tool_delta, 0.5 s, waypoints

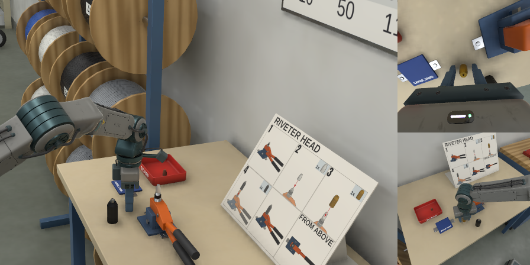R -145 836 1411, 0 100 -1, 14 -1 -99, 39. Camera 1703, 2 40 92, 100 -6 0

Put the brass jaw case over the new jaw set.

R500500500500500500461
